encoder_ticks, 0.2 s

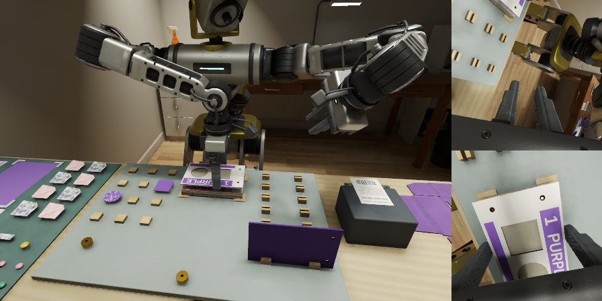R joints 109 1 -110 100 106 -68 0, 340 62 55, 0 0 -100, 100 4 0, 99. L joints 121 61 -117 91 -35 110 -36, 337 283 207, -58 -39 -72, -71 -19 68, 22. Torso joints 327. Base. Camera 896 184 445, -85 -16 -49, -17 98 -2
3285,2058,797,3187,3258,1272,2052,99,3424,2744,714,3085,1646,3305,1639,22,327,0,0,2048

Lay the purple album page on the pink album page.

3273,2054,787,3186,3246,1280,2056,86,3424,2744,714,3085,1646,3305,1639,22,327,0,0,2048
